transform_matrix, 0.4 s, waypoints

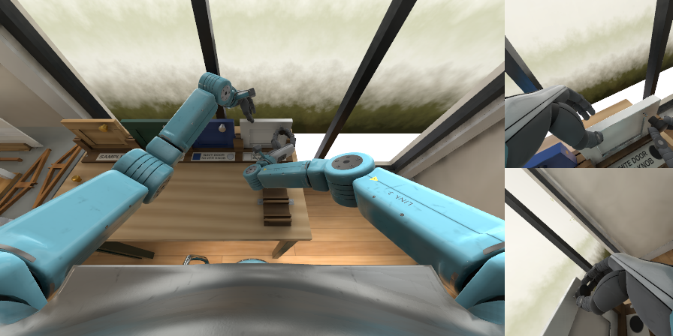R 594 -117 163, 100 0 0, 0 -100 -4, 19, tips 14 29 124, 24 63 125, 6 63 125. L 645 2 206, 0 -42 -91, -100 0 0, 34, tips 15 -22 124, 23 -71 125, 6 -71 125. Base. Head 0 56. Camera 114 0 631, 56 0 -83, 0 -100 0
right matrix: -0.001 -0.002 1.000 0.594 -0.038 -0.999 -0.002 -0.117 0.999 -0.038 0.001 0.163; gripper: 0.019; thumb: 0.014 0.029 0.124; index: 0.024 0.063 0.125; middle: 0.006 0.063 0.125
left matrix: 0.000 -1.000 0.002 0.645 -0.907 -0.001 -0.422 0.002 0.422 -0.001 -0.907 0.206; gripper: 0.034; thumb: 0.015 -0.022 0.124; index: 0.023 -0.071 0.125; middle: 0.006 -0.071 0.125
base: 0.000 0.000 0.000
head: 0.000 0.978

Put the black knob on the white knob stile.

right gripper: 0.004; thumb: 0.016 0.038 0.121; index: 0.024 0.059 0.124; middle: 0.007 0.059 0.123
left matrix: 0.000 -1.000 0.005 0.645 -0.906 -0.003 -0.424 0.003 0.424 -0.005 -0.906 0.203
